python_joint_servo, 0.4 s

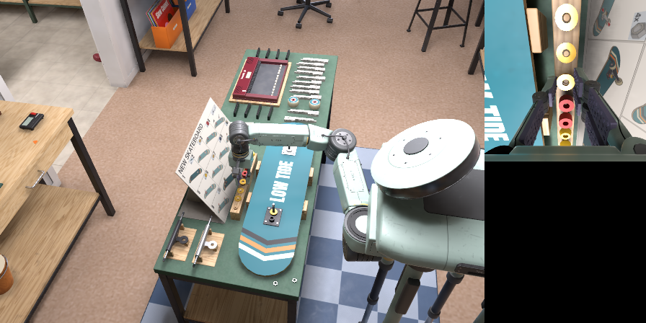R joints 78 102 -80 92 -77 99 -74, 682 -272 80, 1 0 -100, 100 0 1, 24. Torso joints 600. Base. Camera 336 786 1346, 21 -66 -72, -97 -24 -7
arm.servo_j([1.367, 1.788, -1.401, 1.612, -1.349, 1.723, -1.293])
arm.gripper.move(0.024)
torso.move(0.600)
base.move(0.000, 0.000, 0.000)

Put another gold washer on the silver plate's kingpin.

arm.servo_j([1.476, 1.833, -1.334, 1.547, -1.311, 1.800, -1.440])
arm.gripper.move(0.013)
